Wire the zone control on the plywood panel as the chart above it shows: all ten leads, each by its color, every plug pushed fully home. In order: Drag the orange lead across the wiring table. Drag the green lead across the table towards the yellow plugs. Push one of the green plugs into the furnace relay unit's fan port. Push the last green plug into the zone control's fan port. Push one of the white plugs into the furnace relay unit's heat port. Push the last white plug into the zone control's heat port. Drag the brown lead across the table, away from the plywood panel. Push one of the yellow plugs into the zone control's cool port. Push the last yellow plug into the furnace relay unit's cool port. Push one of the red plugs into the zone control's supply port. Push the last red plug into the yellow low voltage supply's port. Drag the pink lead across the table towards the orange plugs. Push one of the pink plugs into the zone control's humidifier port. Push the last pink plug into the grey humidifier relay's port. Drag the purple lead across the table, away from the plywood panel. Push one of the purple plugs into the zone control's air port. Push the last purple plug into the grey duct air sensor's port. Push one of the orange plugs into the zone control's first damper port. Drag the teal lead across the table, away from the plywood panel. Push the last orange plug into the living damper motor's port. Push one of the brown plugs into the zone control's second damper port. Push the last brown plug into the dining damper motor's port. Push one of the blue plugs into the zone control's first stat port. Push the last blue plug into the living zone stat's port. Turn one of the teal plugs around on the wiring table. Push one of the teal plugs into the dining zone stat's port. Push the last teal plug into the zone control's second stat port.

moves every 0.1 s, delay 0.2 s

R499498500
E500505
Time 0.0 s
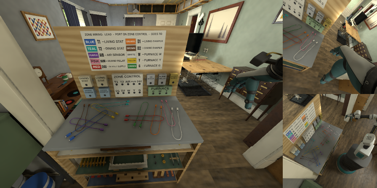C533 R600559329500600500510500599096t515488623i521606624m504606625r487607622l472604602e592492226 E506530

E500514
E500519
E500516
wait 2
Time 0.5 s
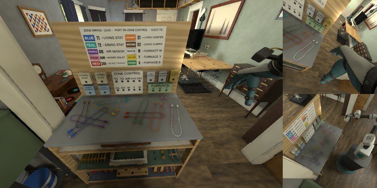C536 R600558329500600500510500599096t515488623i521606624m504606625r487607622l472604602e592491227 E506532

hold
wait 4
Ri499500500m500491500r500498500
Ri497500500m500470494r500475500l501490505
Ri495500500m501448474r501445484l504460505
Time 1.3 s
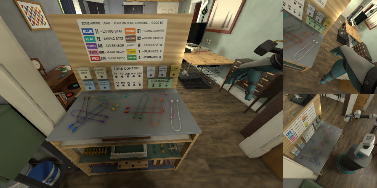C537 R600557330500600500510500599096t515488623i521606624m504606625r487607622l472604602e592490227 E506534

Ri495500500m502451454r502442458l507438483
Rm502472458r502464448l506450456
Rr501489467l503478457
Rr501499489l500499478
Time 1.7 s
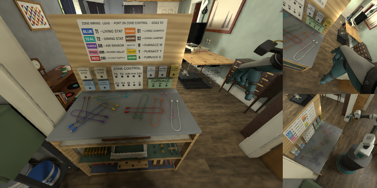C537 R600557330500600500510500599073t515488623i516605624m505547588r489544591l478548597e592490227 E506534

Rr501500498l500501494
Rr500500498l501500498
Rr500500496l500500497
Rr500500498
Rr500500498
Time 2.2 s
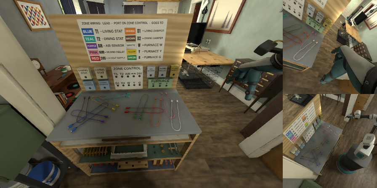C537 R600557330500600500510500599072t515488623i515605624m506543575r490540569l479538562e592490227 E506534

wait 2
R498503503501499499500t500506502i500488502
R498509506503498499500t500512501i500483498
R496516510505496499500t500511501i500485496
R494518512507494500500t500510499i500487486
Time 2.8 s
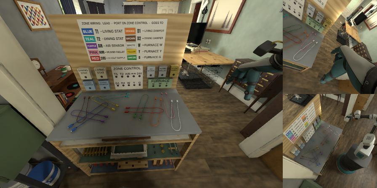C537 R600558330501600501510499600064t515491624i515598625m506543575r490540566l478539560e592490227 E506534

R490518512507493501500t500509494i501488485
R488515510507494502500t500511488i502490489
R490509506505496501500t501511484i502491496
R494503502t501511487i501496499
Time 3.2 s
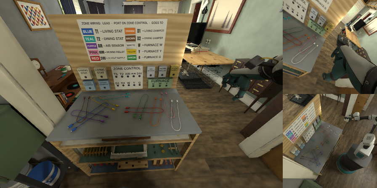C537 R598565335500600509502491600039t516507621i516577610m506543575r490540566l478539560e600496228 E506534

Rt501511494i500496500
Rt499501500i500497499m500500499l501500499
Rt500507498i502489496m500500497r500501498l501500498
Rt500502499i500499500m499500500r500501500l501500500
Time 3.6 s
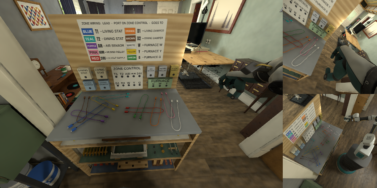C537 R596567336499599512500488599021t517521607i517571608m506543575r490540566l478539560e604500228 E506534

R499498500t501503499i499503501m500500501
R498497500i499505502r500500501l500500501
Rt500501500
hold
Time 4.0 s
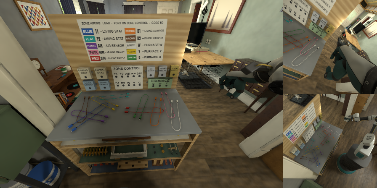C537 R596567336499599512500488599017t517524606i517569607m506543574r490540566l479539560e604500228 E506534

R498498499
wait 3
R499498501
R499496503502499500500
R500495505503499501500
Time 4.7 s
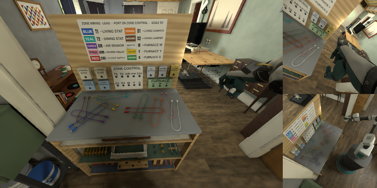C537 R596567336499599512500488599017t517525606i517569607m506543574r490540566l479539560e603500228 E506534

R501494506505499501500
R502492508506499501500
R501490509507498501500
R501489511509498501500
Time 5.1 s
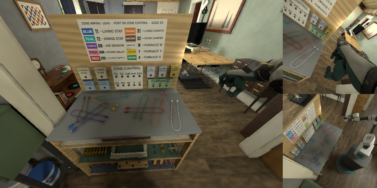C537 R596566338498599515499485599017t517525606i517569607m506543574r490540566l479539560e605500228 E506534

R501488512510497501500
R502487513511497501500
R502485513512497502500
R501485512513496502500
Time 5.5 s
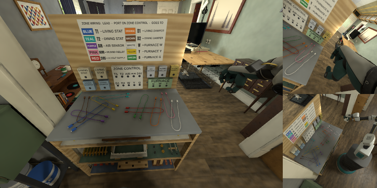C537 R597562342496597526497474597017t517525606i517569607m506543574r490540566l479539560e608505228 E506534

R500484511513495503500
R499484510514495503500
R498484508514495503500
R497486506514494502500
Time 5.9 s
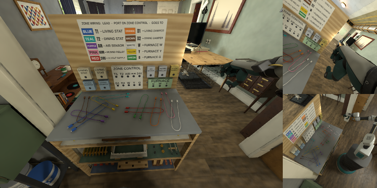C537 R598557348492591540492459591017t517524606i517569607m506543574r490540566l479539560e614511227 E506534

R497487504514492502500
R496490502513492502500
R495492500513491502500
R493495497512491502500
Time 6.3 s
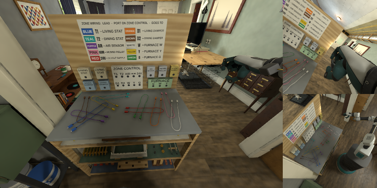C537 R597551351486582555487443581017t517525606i517569607m506543574r490540566l479539560e620522225 E506534

R492499495511491502500
R491503493510491501500
R490507492509490500500e509539498
R490512490507490499500
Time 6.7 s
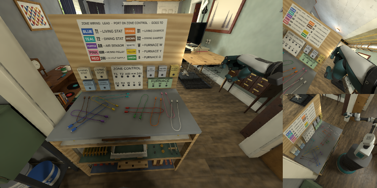C537 R596549350477572565480431570017t517525606i517569607m506543574r490540566l479539560e625534224 E506534

R490520489505490499500
R489522488503490498500
R489525488502491497500
R488530487500491496500
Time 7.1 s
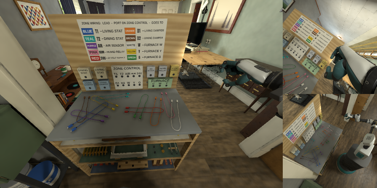C537 R592553347469566569471425559017t517525606i517569607m506543574r490540566l479539560e628549223 E506534

R489533488499492496500
R490536488498493496500
R490538489497494496500
R490539490496494495500e494533497
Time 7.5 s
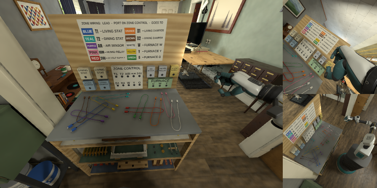C537 R588565342464566566462425554017t517525606i517569607m506543574r490540566l479539560e628562222 E506534

R490539490495495495500e496527499
R491540491494496495500e494528499
R492540492493497495500e493528499
R493539492493497495500
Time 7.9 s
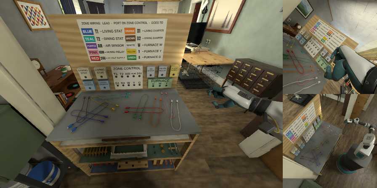C537 R585580338464571560454430554017t517525606i517569607m506543574r490540566l479539560e626576221 E506534

R494536493493498495500
R495534494493498496500
R495531495494499496500
R495528495494499496500
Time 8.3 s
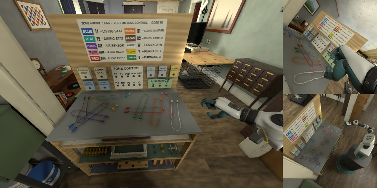C537 R582596334466578552448438558017t517525606i517569607m506543574r490540566l479539560e624585221 E506534

R496524495495500496500
R496521496495500497500
R497517497496500498500
R497512498497500498500
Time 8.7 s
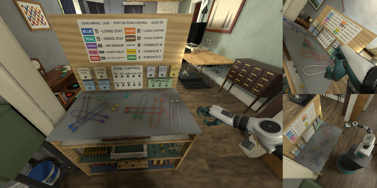C537 R581608332469583546444445562017t517525606i517569607m506543574r490540566l479539560e621592221 E506534

R498508499498500499500
hold
hold
hold
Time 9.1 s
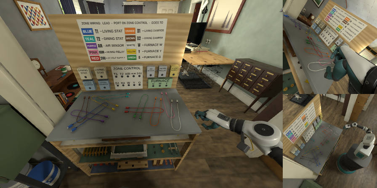C537 R581614331471586542443449565017t517525606i517569607m506543574r490540566l479539560e620595221 E506534

R493504502499498498500
R488511506498497497500
R481517512497495496500
R476520516496495495500
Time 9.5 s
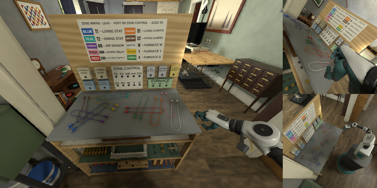C537 R580615331472586541442450565017t517524606i517569607m506543574r490540566l479539560e619597222 E506534

R471521519494495494500
R468521521493495493500
R464520524492495492500
R462518525492495492500
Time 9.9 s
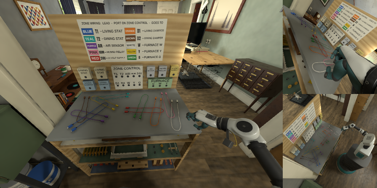C537 R573623336474590535436457563017t517524606i517569607m506543574r490540566l479539560e608613233 E506534

R459517526491496492500
R457517526490496491500
R455518526489496490500
R454518525489496490500
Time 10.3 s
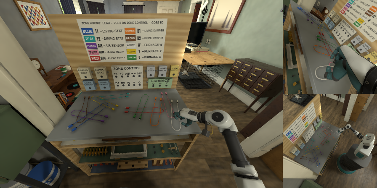C537 R559631345482595523428471563017t517524606i517569607m506543574r490540566l479539560e590623251 E506534

R457517521490497491500
R461515517491497492500
R468511512492497493500
R475506507494497494500
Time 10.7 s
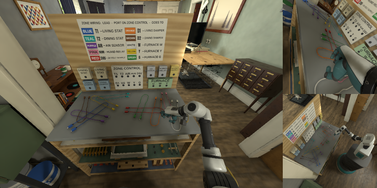C538 R543639354493599508422489562017t517524606i517569607m506543574r490540566l479539560e570625267 E506534

R485502503
hold
hold
hold
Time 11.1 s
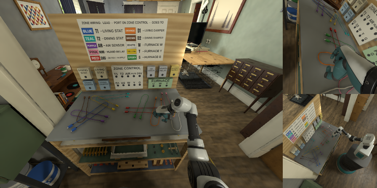C538 R534642358500600499420500559017t517524606i517569607m506543574r490540566l479539560e560622274 E506534

R499499499
hold
hold
hold
R498504499500503500500t500502500i500499500
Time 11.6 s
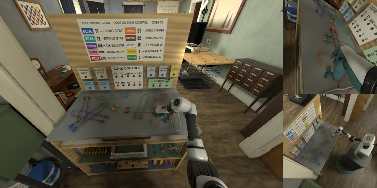C538 R533643358500600500420500560017t517524606i517569607m506543574r490540566l479539560e560623274 E506534

R497511499500506500500t500505499i500496499m500500499r500500499l500500499
R497515498500507500500t500503500i500497500m500500501r499500500
R497515498500507500500t501505498i501494498m500500499r500500499
R498515498t501500501i500500501m500500501r500500501
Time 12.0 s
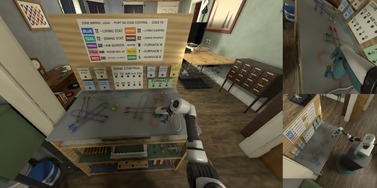C538 R533646358500600500423500563013t517527606i517567607m506543574r490540566l479539559e559624273 E506534

R498516499t501503499i501496499m500500499r500500499
R499514499t500498501i500502501m500500501r500500501l500500501
R499512499
R499509499
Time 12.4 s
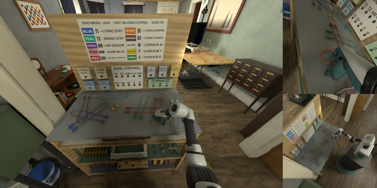C537 R533652358500600499426500567008t518530605i518564607m506543574r490540566l479539559e558626270 E506534

R499508499
R499505499
hold
Ri499500501
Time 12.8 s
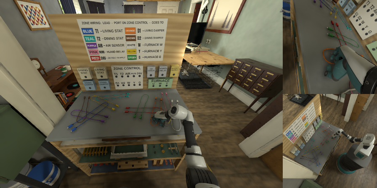C537 R533655358500600500426500567011t518528606i518566607m506543575r490540567l478539560e558627269 E506534

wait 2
Rt500504501i500496502
Ri500496501
Ri500496501
Rt500503500i500496501
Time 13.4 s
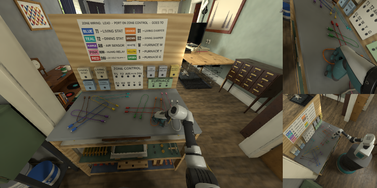C537 R532655358500600500426500567009t517530606i518564607m506543575r490540567l478539560e558627269 E506534

Ri500496501
Rt500499500i500496500
Rt500496500i500496500
Ri500496500
Ri500496501
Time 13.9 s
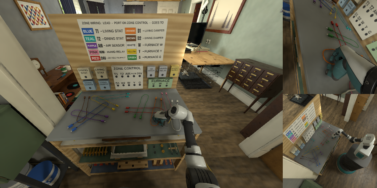C537 R532655358499600500426499567004t517532606i518559607m506543575r490540567l478539560e558627269 E506534

Ri500496501
hold
Ri500496501
Ri500496501
Rt500504499i500498499m500500499r500500499l501500499
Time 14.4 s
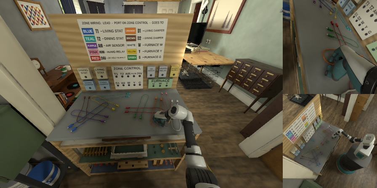C537 R532655358499600500426499567004t517530606i519555607m506543575r490540567l478539560e558627269 E506534

Rt502512496i502492495m500500497r500500497l501500498
Rt502518492i503487491l501500497
Rt502517492i503486492m500500497r500500497
Ri503486492m500500497r500500497l501500497
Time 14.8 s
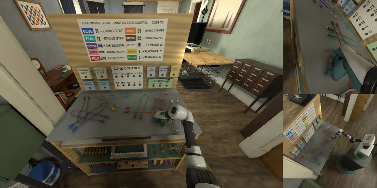C537 R533656358500600500426500567000t518535604i520550605m506543572r490540565l479539558e558627269 E506534

R499498499t502517491i503485491m500500497r500500497
R500491499t502518489i503484489m500500497r500500497l500500498
R501483501t503519489m500500497r500500497l500500498
R501474505502501501500t503520487i504484487m500500497l500500498
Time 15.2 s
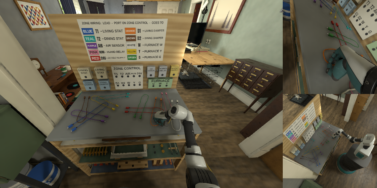C537 R533655358500600500426500567000t518536606i520549606m507543569r490540561l479539555e558627269 E506534

R501467511503501501500i504483487m500500497r500501497l500501498
R502460519504501502500t503521487m500500497
R502452527505501503500m500501498l500501499
R503448530505502504500i504483485r499501499l500501499
